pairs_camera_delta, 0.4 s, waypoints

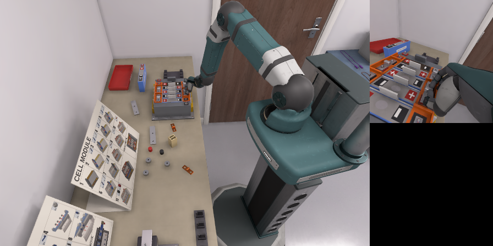R 4 -184 1309, -43 60 67, 1 -74 67, 0, tips 18 34 106, 19 55 108, 6 44 70. Base. Camera 936, -1 -67 -74

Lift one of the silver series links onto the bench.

position x=+0 y=-16 z=-19 rotation rx=+0.0 ry=+0.1 rz=+0.0 thumb thumb_x=+1 thumb_y=+4 thumb_z=-2 index index_x=+1 index_y=-5 index_z=-3 middle middle_x=+0 middle_y=+0 middle_z=-5 | base forward=+0 left=+0 turn_left=+0.0
